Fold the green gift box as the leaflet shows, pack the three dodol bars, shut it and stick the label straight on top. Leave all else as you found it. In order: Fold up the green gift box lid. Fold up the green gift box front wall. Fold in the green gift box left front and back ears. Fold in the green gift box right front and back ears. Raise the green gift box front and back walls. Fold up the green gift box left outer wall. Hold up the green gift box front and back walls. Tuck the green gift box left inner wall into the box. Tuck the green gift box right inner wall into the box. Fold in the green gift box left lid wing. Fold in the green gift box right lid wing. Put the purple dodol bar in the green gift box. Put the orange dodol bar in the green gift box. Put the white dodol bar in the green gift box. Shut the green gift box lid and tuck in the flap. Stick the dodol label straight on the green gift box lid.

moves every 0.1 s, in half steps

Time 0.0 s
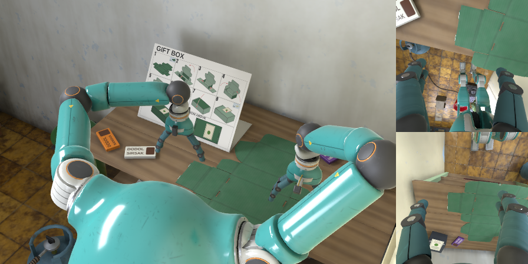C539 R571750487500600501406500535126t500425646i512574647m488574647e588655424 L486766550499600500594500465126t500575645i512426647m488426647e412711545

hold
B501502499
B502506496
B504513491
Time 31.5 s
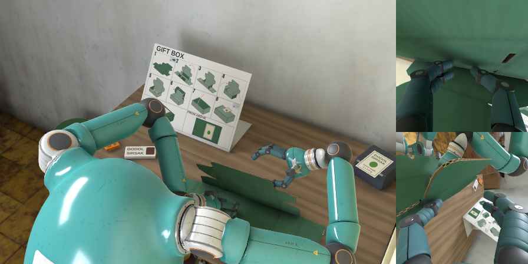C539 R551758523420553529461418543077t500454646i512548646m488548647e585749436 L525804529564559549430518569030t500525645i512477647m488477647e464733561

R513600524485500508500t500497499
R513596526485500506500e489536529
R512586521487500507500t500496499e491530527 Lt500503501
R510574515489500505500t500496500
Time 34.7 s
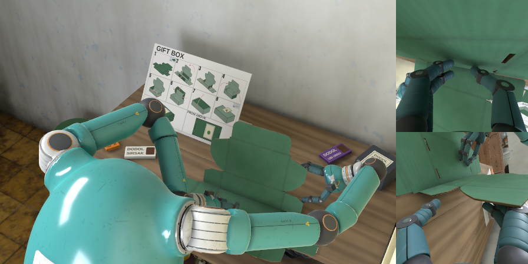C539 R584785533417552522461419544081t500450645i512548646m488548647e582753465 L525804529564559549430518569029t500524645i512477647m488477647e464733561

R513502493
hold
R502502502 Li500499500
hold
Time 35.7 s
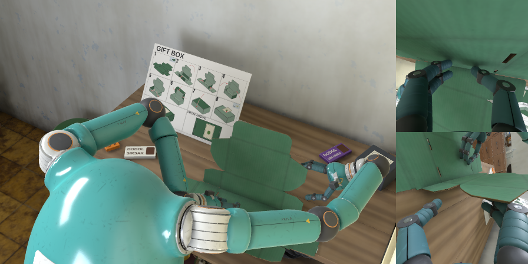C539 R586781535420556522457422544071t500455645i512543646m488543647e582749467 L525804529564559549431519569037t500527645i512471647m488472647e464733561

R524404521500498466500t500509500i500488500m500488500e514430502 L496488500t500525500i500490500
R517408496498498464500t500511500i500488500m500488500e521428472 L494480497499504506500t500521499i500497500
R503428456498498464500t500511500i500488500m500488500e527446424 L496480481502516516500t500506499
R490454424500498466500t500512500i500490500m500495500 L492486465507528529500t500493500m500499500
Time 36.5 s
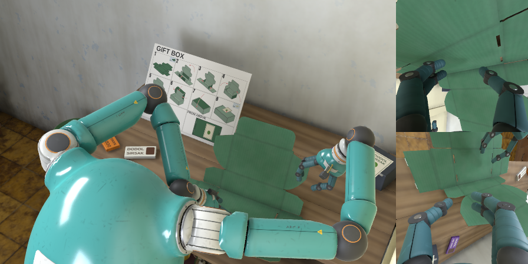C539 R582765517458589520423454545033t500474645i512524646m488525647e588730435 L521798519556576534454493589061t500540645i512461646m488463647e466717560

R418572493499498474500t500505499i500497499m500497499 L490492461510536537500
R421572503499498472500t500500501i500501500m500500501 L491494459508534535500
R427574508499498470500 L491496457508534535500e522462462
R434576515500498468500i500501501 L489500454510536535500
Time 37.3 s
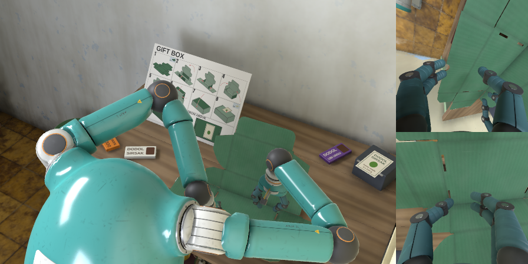C539 R557796523499598517410492543031t500476646i512523647m488523647e587743444 L515799500524594525517471594060t500539645i512461646m488463647e476705544

R493540509 L494532477509532531500
R498542502 L499532488507528527500
R502536500 L502520496504516517500
R500526500
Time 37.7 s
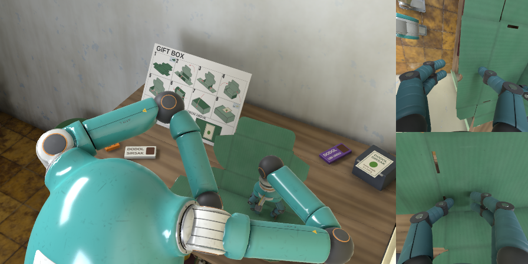C539 R556803524503598517410496543030t500476646i512523647m488523646e586748446 L515805497511596527541471587060t500539645i512461646m488463647e480710538

R500518500
L500502502
hold
hold
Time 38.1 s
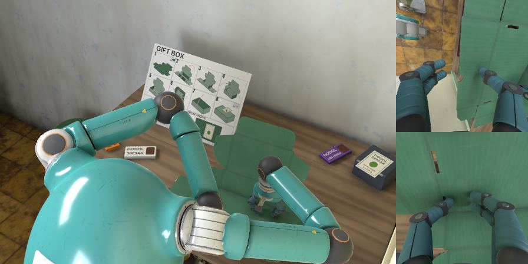C539 R556804524504598517410496543030t500476645i512523646m488523646e586748446 L514805497511596527541471587060t500539645i512461646m488463647e480710538

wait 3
L504500502
hold
hold
L502502504502502500500
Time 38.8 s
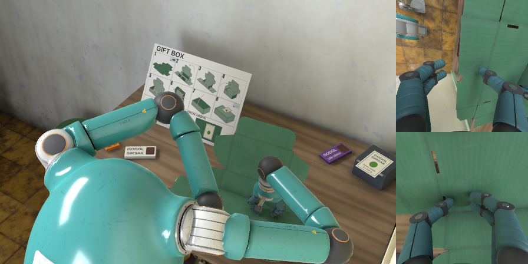C539 R556804524504598517410496543030t500476645i512523646m488523646e586748446 L515805497511596527541471587060t500539645i512461646m488463647e480710538

L504510515509504495500
Ri500500501 L507518525515504490500
L510514533513502491500
L512504538
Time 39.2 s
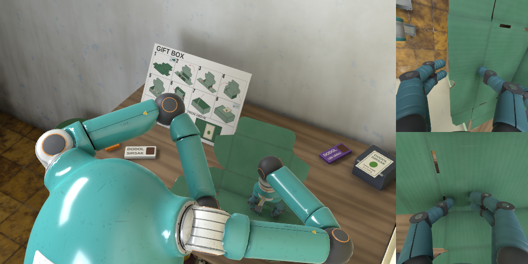C539 R556804524504598517410496543030t500476645i512523646m488523646e586748446 L516808503516592535541462583060t500539645i512461646m488463647e480710536

L508482537498500500500e485480523
L501462528494500501500e479466528
L504450523490502503500
L509448525487500507500
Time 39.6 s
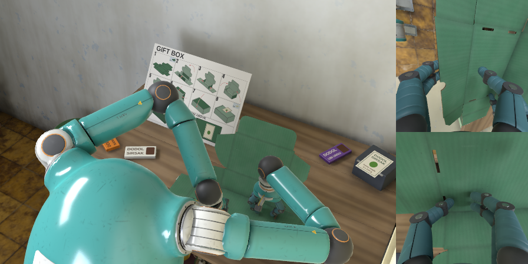C539 R556803524504598518410496544030t500476645i512523646m488523646e586748446 L517800508515594529542467585062t500539645i512460646m488460647e476704543

L517452532487500507500i500503500
L522458541487500507500m500503499
Ri500499501 L525468547487500507500m500504499
L526480553487500505500i500505500m500505499
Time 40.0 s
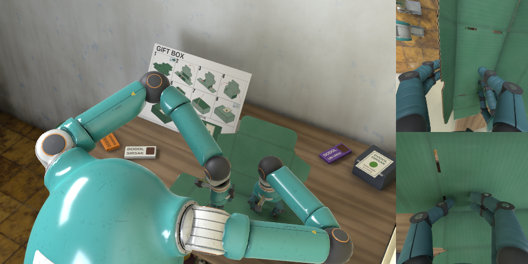C539 R556804524504598518410496544030t500476645i512523646m488523646e586748446 L521792516510597521543477587063t500539645i512459647m488459647e469702552

L528492553m500506499
L528502553i500506500m500507499e490504513
Ri500499501 L525512549e495510509
L518516538i500505500m500506500e499518508
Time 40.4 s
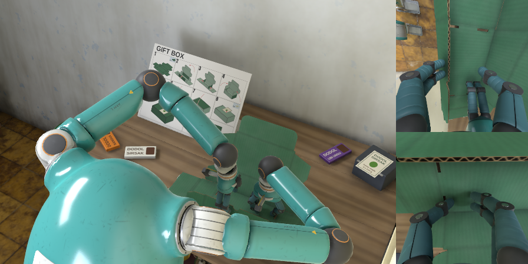C539 R556804524504598518410495544030t500476645i512523647m488523646e586748446 L526793526510598518544480588061t500539645i512462647m488461646e466704556

L503506506m500506500e502502498
L487492474
L479490455
L477500451502500500500
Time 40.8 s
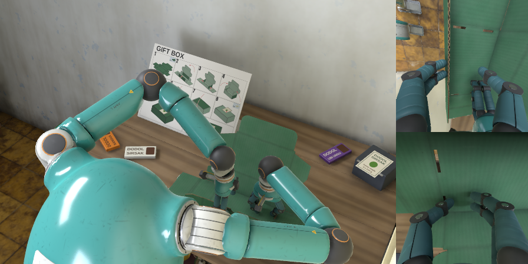C539 R556803524504598518410495544030t500476645i512523647m488523646e586748446 L523791520510598519543479588058t500539645i512464647m488464646e467702555

L479510451506500499500i500501500m500503501
L481516456508500497500i500498500m500502501
L487512470506500497500m500500501
L495504487i500497500m500497500
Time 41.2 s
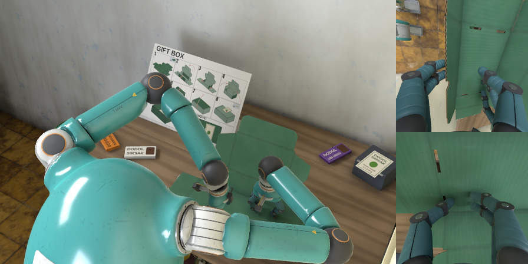C539 R556803524504598518410495544030t500476645i512523647m488523646e586748446 L519793513512596524543473586058t500539646i512463647m488466647e471702550

L500502498m500496500
hold
hold
hold
Rt500499500 L498502498502500500500t500495500i500505500m500505500
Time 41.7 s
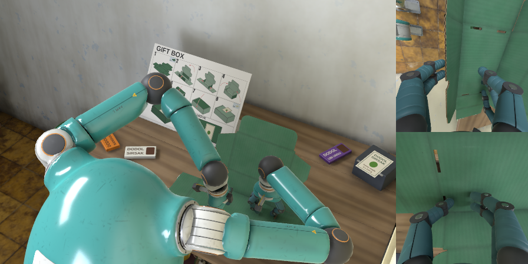C539 R556803524504598518410495544030t500476645i512523647m488523646e586748446 L519794512512596524543474586060t500539646i512462647m488462647e471702550

L497504494506502499500
L497506492506502497500t500495500i500505500m500505500
Rt500499501 L497504494506502497500t500495500i500505500m500505500
R500518496498498500500 L496504496506502497500t500495500i500505500m500506500e506490487
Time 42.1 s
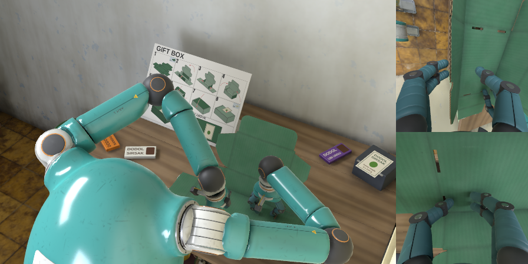C539 R556804525503598518410495544030t500476645i512523647m488523646e586748446 L518794511515595528544468584048t500533646i512468647m488468647e472701547

L495506493504502498500t500495500i500505500m500506500
L495506491504502498500t500495500i500505500m500506500
R503518494 L497504494506502497500t500495500i500505500m500506500
L497504494506502497500t500495500i500505500m500506500
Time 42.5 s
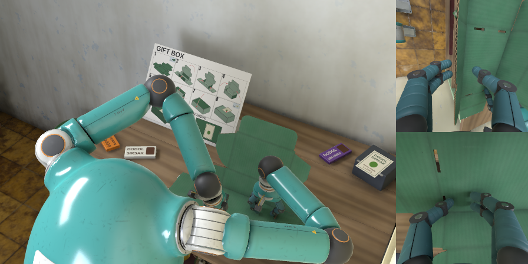C539 R556804525504598518410495543030t500476645i512523647m488523646e586748446 L517795509517593532544464582035t500527646i512474647m488475647e474700544

L497504494506502499500t500495500i500505500m500506500
L497506494504502498500t500495500i500505500m500506500
Rt500499501 L497506494504502496500t500495500i500505500m500506500
Lt500495500i500505500m500506500
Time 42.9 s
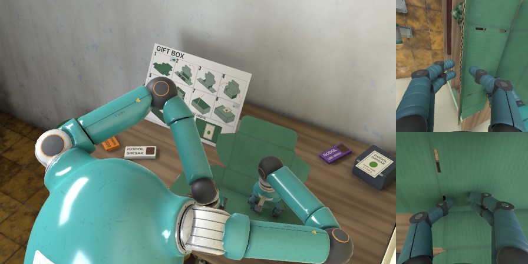C539 R556803525504598518410495543030t500476645i512523647m488523646e586748446 L516796508520592535545460580023t500521646i512479647m488482647e475700542

Lt500495500i500505500m500506500
Lt500495500i500505500m500506500
Lt500495500i500505500m500506500
R500512496 Lt500495500i500505500m500506500
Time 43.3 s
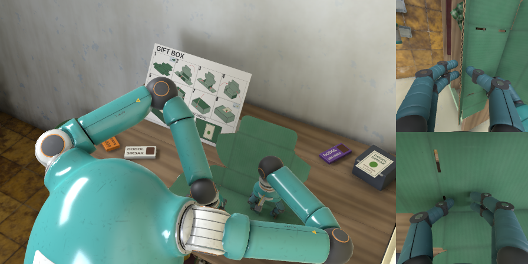C539 R556803524504598518410495543030t500476645i512523647m488523646e586748446 L516796508520592535544460580011t500515646i512485647m488489647e475700541

R500506496 Lt500495500i500506500m500506500
R500492496 L500500500t500495500i500506500m500506499
R502480496 Lt500495500i500506500
R502480498 Lt500495500i500506500m500501499
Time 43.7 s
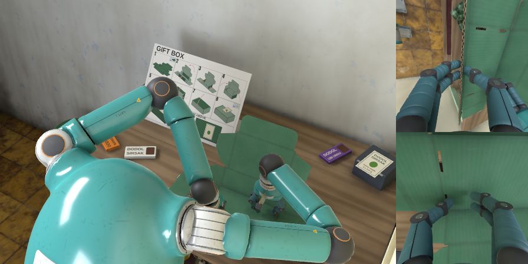C539 R556801524503598517410496543031t500475646i512522647m488523646e586747446 L516796508520592535544460580001t500511646i512491647m488493647e475700541

Rt500501499i500500499 Lt500499499i500501499m500502499
Lt500491495i500506496m500510496
Ri500501499 Lt500482490i500513493m500517492
Ri500501500 Lt500477487i500517492m500520490
hold
R498502500 L498502498
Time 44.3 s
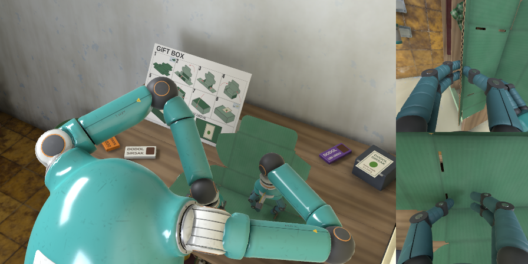C539 R556800524503598517410496543030t500476645i512523647m488523646e586746446 L516796508520592535545460580000t500508645i512494646m488494647e475700541

Lm500519490
hold
hold
R485500508500502500500 L489500505
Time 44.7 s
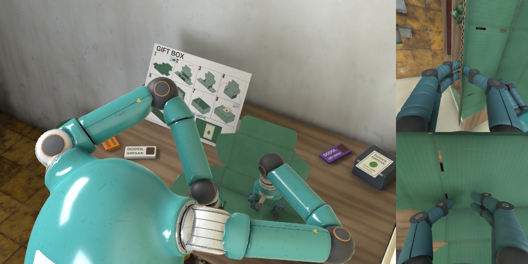C539 R556801524503598517410496543030t500476645i512523647m488523646e586747446 L515796508520592535545460580000t500508645i512494646m488494647e475700541

R470500515500504500500 L479500510
R464500518500504500500 L470502517500502500500
R464500520500504500500 L463502522
R464500520500504500500 L459500524500502500500
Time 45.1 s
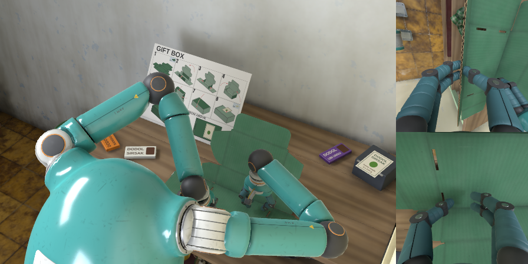C539 R548801528504599517411496546030t500476645i512523647m488523646e585750453 L508796512520592535545460579000t500508645i512494646m488494647e473698545

R466500518 L457500523e480482520
R466500518500504500500 L457502523e480482520
R466500518500504500500 L457500523500502500500e477488524
R466500520500504500500 L457500525e477494524
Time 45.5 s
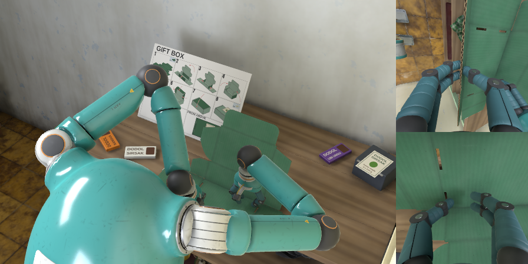C539 R540800532504599517413496548030t500476645i512523647m488523646e582754462 L499796517521592534547460579000t500508645i512494646m488494647e468695550

R466500520500504500500 L461500524500502500500e477494524
R466500518500504500500 L470500519e482498518
R468500515 L477502511
R481498510502502500500 L489500507i500514493m500520489
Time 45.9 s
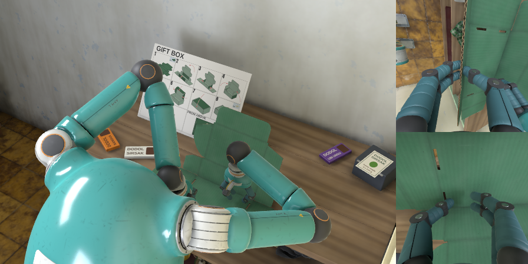C539 R533800536505599517414496550030t500476645i512523647m488523646e578756470 L493796521521592534547460578000t500508645i512494646m488494647e464694555

R494502503
R498502502500500500500 L500500500
hold
hold
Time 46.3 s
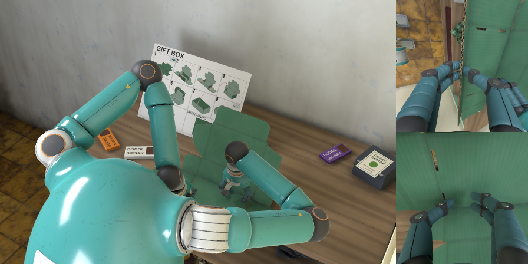C539 R532800537505598517414496551030t500476645i512523647m488523646e578757471 L493796521521592534547460578000t500509645i512494646m488494647e463694555

hold
Lt500489495i500507497m500511495
Lt500499500i500501500m500501500
Lt500501500i500499500m500499500
Lt500503500i500497500m500497500
Lt500503499i500496499m500497499
Lt500508500i500491500m500490500
Lt500516500i500484500m500483499
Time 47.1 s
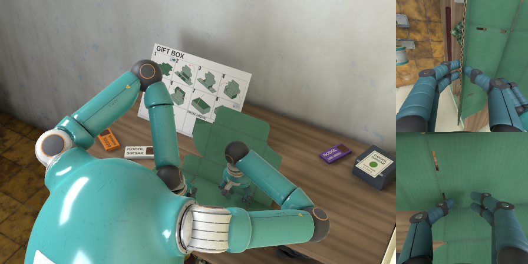C539 R532800537505598517414496551030t500476645i512523647m488523646e578757471 L493796521521592534547460579007t500513645i512489646m488490647e464694555

Lt500523501i500478501m500479500
Lt500527500i500475501m500476500
Lt500519500i500479500m500479500
hold
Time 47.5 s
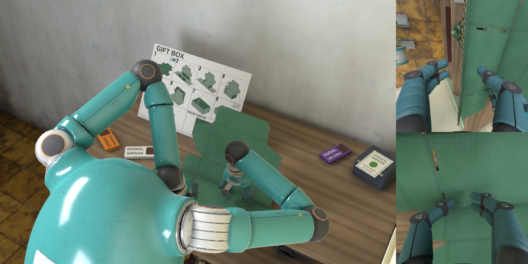C539 R532800537505598517414496551030t500476645i512523647m488523646e578757471 L493796521521592534547460579059t500541646i512464647m488464647e464694555

hold
Lt500501500
Li500499500
L498490498
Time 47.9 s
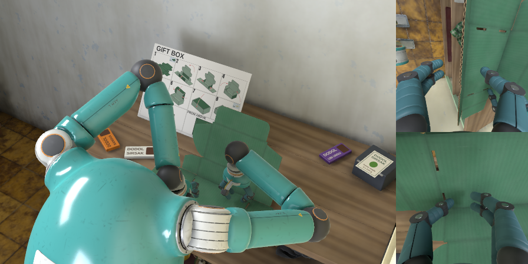C539 R532800537505598517414496551030t500476645i512523647m488523646e578757471 L493796521521592534547460579069t500544645i512457646m488457646e464694555

L496470496
L496454496
L496452496
L496464496
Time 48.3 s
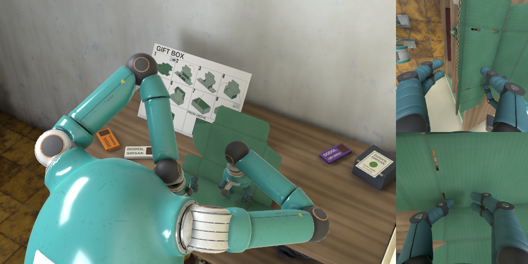C539 R532800537505598517414496551030t500476645i512523647m488523646e578757471 L492788520521592534547460579069t500544645i512457646m488457646e460688555

L498484498
hold
hold
hold
B499500500
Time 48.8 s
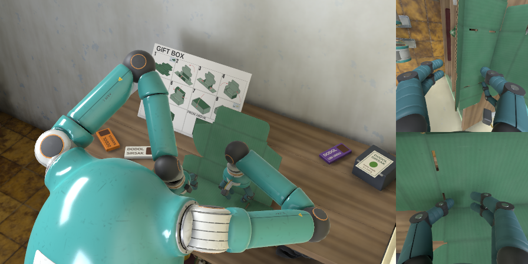C539 R532800537505598517414496551030t500476645i512523647m488523646e578757471 L492786520521592534547460579069t500544645i512457646m488457646e459686555

B491503499
B479506499
R496496496 B470508498
L495496493502500500500 B473508499
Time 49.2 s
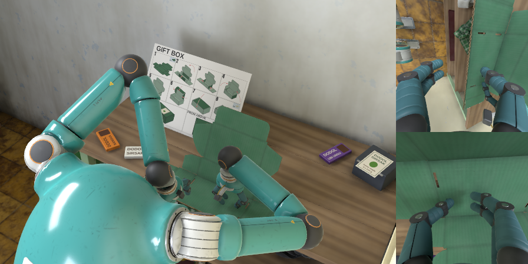C539 R526800529505598517414496551030t500476645i512523647m488523646e572757465 L485786512521592534547460578069t500544645i512457646m488457646e454686549

B485504499
hold
hold
hold
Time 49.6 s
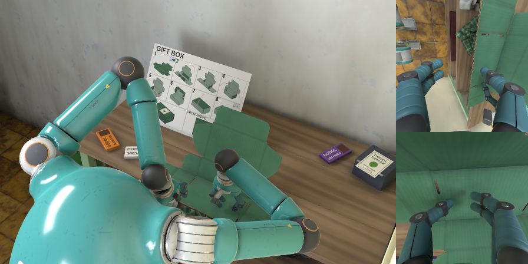C539 R525801528505598517414495551030t500476645i512523647m488523646e569757462 L484786511521592535548460578069t500544645i512457646m488457646e451686546

hold
hold
hold
hold
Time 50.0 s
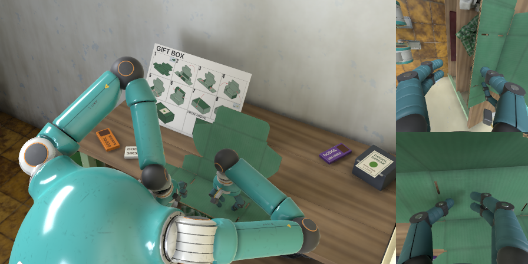C539 R525800528505598517414496551030t500476645i512523647m488523646e569757462 L484786511521592535548460578069t500544645i512457646m488457646e452686546

hold
hold
R512500515 L496502514488482503500t500507500i500492500m500492500
R524502533 L493506529475464505500t500516500i500484500m500484500
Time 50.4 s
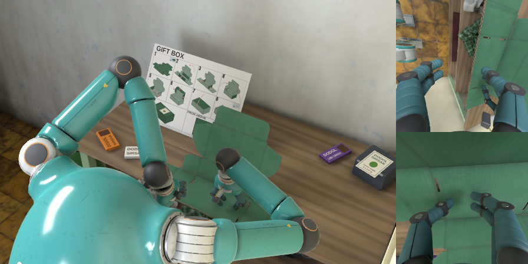C539 R526800530505598517414496551030t500476645i512523647m488523646e569757462 L483786513516594531541465585076t500547646i512454647m488454647e450687548

R530502540 L490508537469458507500t500523500i500477500m500477500
R528502537 L490506535469458505500t500523500i500476500m500476500
R521510527 L490506533469458505500
R512518515 L490506533469458507500t500506501i500491500m500491500
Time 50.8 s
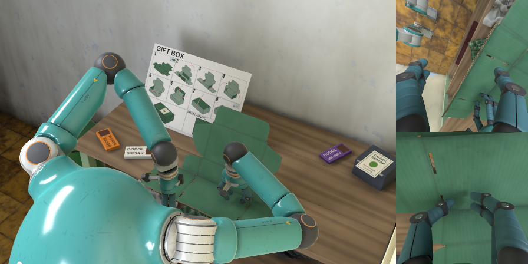C539 R532802537505599517414496551030t500476645i512523647m488523646e569756464 L480788520505599511512488599126t500572646i512427647m488427647e437692561

R507522509 L490506533469458507500t500505500
R502520502 L490506533471458505500t500503499e442522534
R500514498 L488508531471458505500t500502499e447526528
R500514498500500500500 L490508531469458507500e445532528
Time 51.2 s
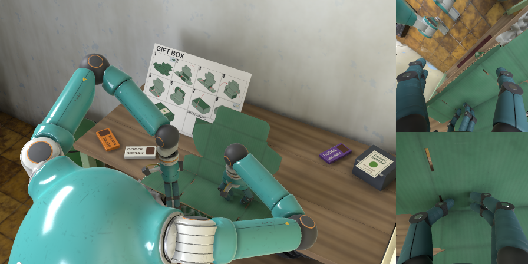C539 R532804538505598517414495551030t500476645i512523646m488523646e568757464 L478789526500599489479511597126t500575646i512426647m488426647e424698569

L490508533469458507500e443530526
Rt500500501 L488508533471458507500
Rt500501500i500499500m500499500 L490506533471458505500
Rt500505499i500497499m500496499 L490508531471458505500
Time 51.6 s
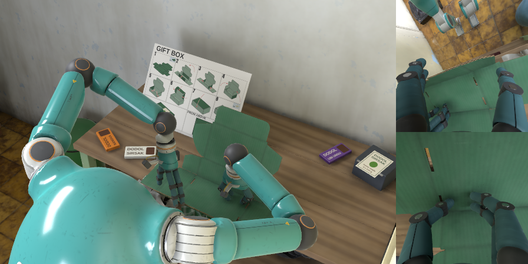C539 R532804538505598517414496551030t500476645i512523646m488523646e569757464 L476791532503594467449529581126t500575645i512426647m488426647e411705574

Ri500496499 L488510531469458507500
L488508531469458507500
Ri500497500 L488508531471460505500e449528506
L488510531471458505500e455524503
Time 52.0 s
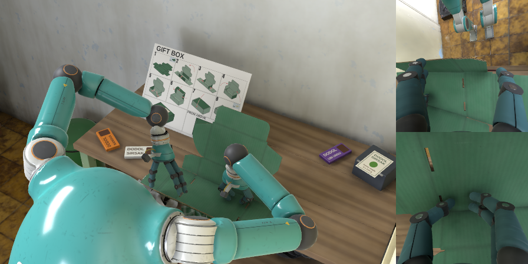C539 R532804538505598517414496551025t500478644i512522645m488520645e569757464 L473792538512585449426542552126t500575645i512426647m488426647e400713577

Rt500502500 L490510533469458505500e456524501
Rt500501500 L490510531469458505500e454532501
Ri500499501m500501501 L488510531469458507500e456530499
Rt500500501 L487512531469458507500
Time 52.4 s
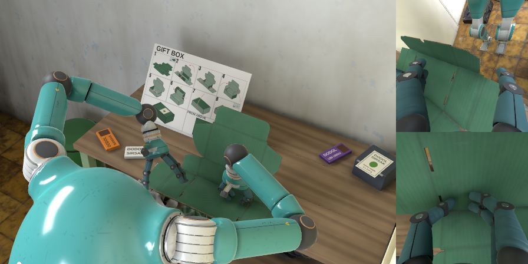C539 R532804538505598517414495551025t500479644i512521645m488520646e569757464 L471794544527572437412545515126t500575645i512426647m488426647e390719577

Rt500499501i500500501 L488510535471458505500
Rm500501500 L488514533471458505500
L490514533469458505500e453544491
Ri500501501m500501500 L488516533469458507500e449554486
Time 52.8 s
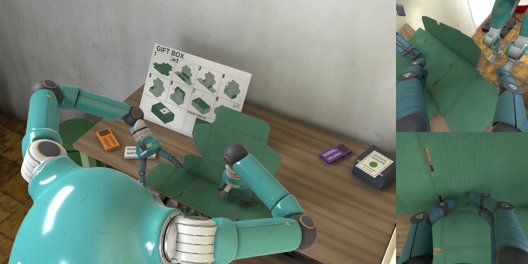C539 R532804538505598517414495551026t500479644i512521646m488521646e569757464 L469797551545559433412540476126t500575645i512426647m488426647e380726576

Rt500498501 L487516531469458507500e448554482
Rm500501500 L490516531471458505500e454546481
L493520529469458505500e460544481
L495520530469458505500e462544480
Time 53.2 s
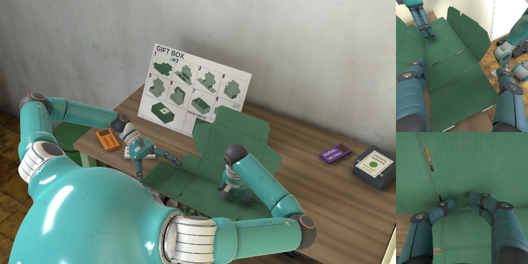C539 R532804538505598517414495551026t500478645i512521646m488522646e568757464 L468800558563547439424526441126t500575645i512426647m488426647e370737572

L501522528471458505500e462550476
L509522527471460505500e472550477
L516524522473464505500e482550480
L520520518477468504500e490546483
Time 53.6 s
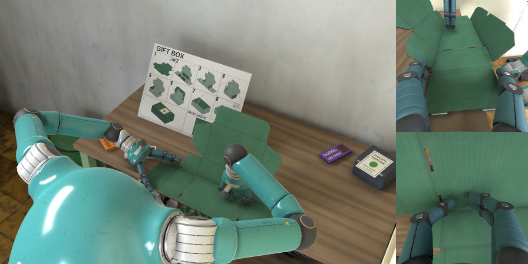C539 R532804538505598517414495551026t500478645i512521646m488522646e569757464 L470805564578539450443509418126t500575645i512426647m488426647e364748567

L515512510488482503500e495530487
L507506507496492502500e497516492
Lt500497501e497512494
Lm500500499
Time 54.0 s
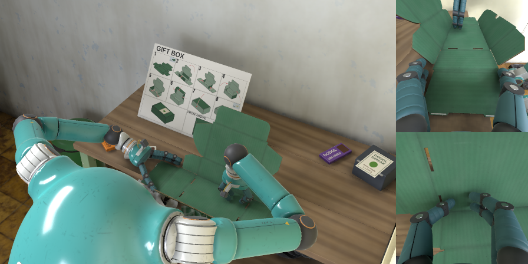C539 R532804538505598518414495551026t500478645i512521646m488522646e568757464 L472805565580537454448505415126t500578644i512426647m488426647e363753565

Lt500496502
Lt500495502
hold
Lt500494503
L502504502t500498501
Lt500502498i500496497m500495498
Lt500511493i500486492m500486493
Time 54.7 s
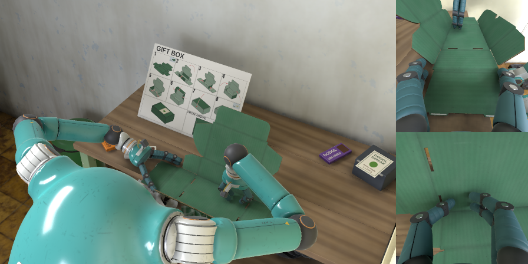C539 R532804538505598518414495551026t500478645i512521646m488522646e568757464 L472805565580537453448505415126t500578644i512425647m488426646e363753565

Lt500520486i500477486m500477487
Lt500521483i500476484m500477485
Lt500515487m500483488
hold
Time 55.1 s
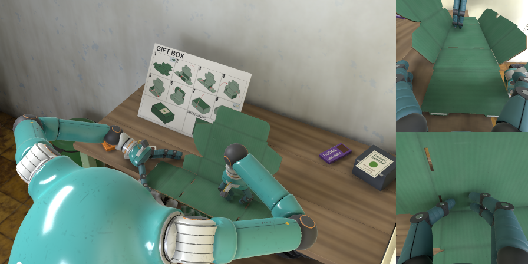C539 R532804538505598517414495551026t500478645i512521646m488522646e568757464 L472806565580538454448505415126t500599628i512401632m488402632e363753565

hold
hold
R500514498 L517500488e506514499
R500516498 L535500478e512524497
